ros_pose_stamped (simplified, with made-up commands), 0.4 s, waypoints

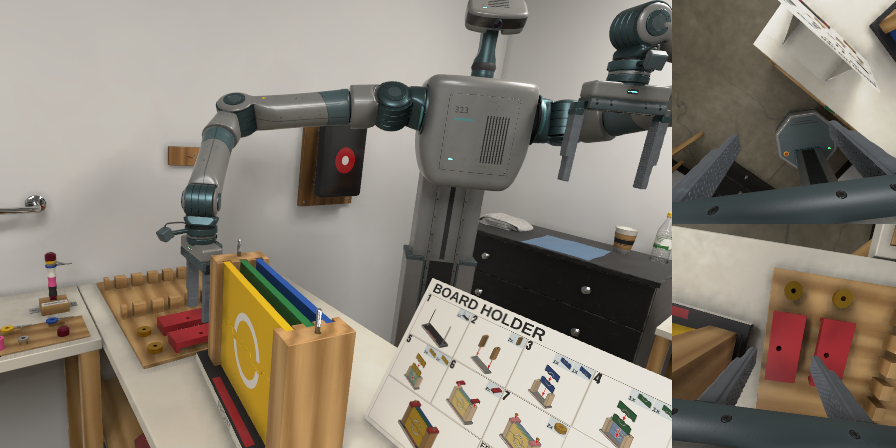R 424 -648 93, 0 0 -100, -73 -68 0, 78. L 504 134 495, 0 0 -100, 0 -100 0, 128. Base. Camera 1304 -317 551, -97 -4 -24, -6 99 10
right_pose: {position: {x: 0.4245, y: -0.6478, z: 0.0933}, orientation: {x: -0.916, y: 0.400, z: 0.002, w: 0.001}}
right_gripper: {position: 0.0776}
left_pose: {position: {x: 0.5043, y: 0.1338, z: 0.4954}, orientation: {x: -1.000, y: 0.000, z: 0.001, w: 0.001}}
left_gripper: {position: 0.1280}
base: {forward: 0.0000, left: 0.0000, turn_left: 0.000}

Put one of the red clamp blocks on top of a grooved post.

right_pose: {position: {x: 0.4234, y: -0.6482, z: 0.0337}, orientation: {x: -0.916, y: 0.401, z: -0.002, w: -0.001}}
base: {forward: 0.0001, left: 0.0001, turn_left: 0.001}
